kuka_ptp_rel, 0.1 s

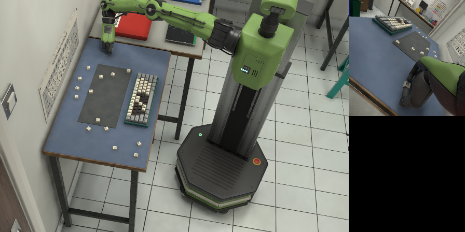R joints -60 76 22 84 54, 82 -703 -2, 0 1 -100, 89 45 0, 12, tips 17 28 106, 17 66 108, 7 44 74, -10 40 66. Torso joints 621. Base. Camera 1401 170 1517, -58 -21 -79, -46 88 10

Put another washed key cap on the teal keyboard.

GRIP(10.3)
SET_index({index_x 0.3, index_y -1.2, index_z 0.0})
SET_middle({middle_x -1.0, middle_y 0.0, middle_z -0.1})
